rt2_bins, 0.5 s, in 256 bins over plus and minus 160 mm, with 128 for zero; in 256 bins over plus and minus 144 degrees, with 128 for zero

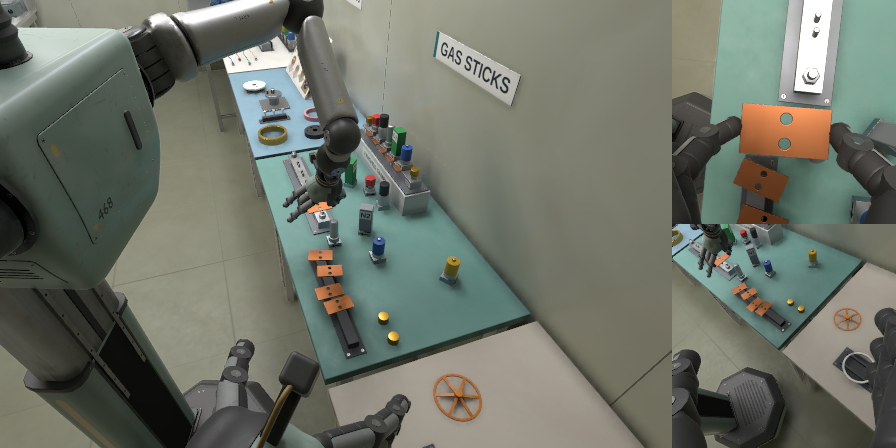R 422 -274 462, 25 78 -58, 91 -39 -13, 126, tips 0 -75 145, 23 74 147, 0 74 147, -23 74 147. L 372 389 137, -19 39 -90, 92 38 -3, 64, tips 0 43 145, 23 -87 140, 0 -39 147, -23 -87 140. Base. Camera 450 -425 798, -3 75 -67, 100 4 0

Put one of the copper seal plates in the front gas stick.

0 128 128 128 128 128 128 0 128 128 128 128 128 128 128 128 128 128 128 128 97 231 148 128 128 128 155 128 128 128 128 128 128 128 128 128 128 128 128 128 128 128
